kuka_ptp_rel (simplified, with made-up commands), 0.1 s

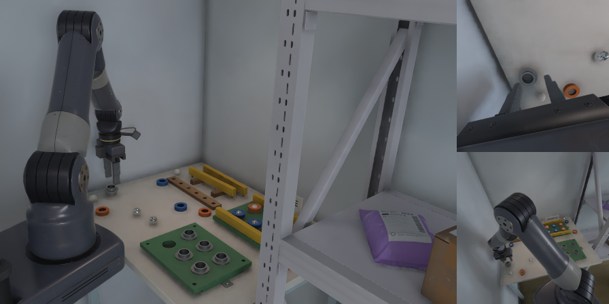R joints -31 43 92 -1 45 50, 441 230 871, 0 -1 -100, -31 -95 1, 46. Torso joints 515. Base. Camera -501 -753 1481, 81 47 -36, 52 -85 5

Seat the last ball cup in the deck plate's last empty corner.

PTP_REL {A1 -0.31, A2 0.64, A3 -0.45, A4 0.01, A5 -0.19, A6 0.31}
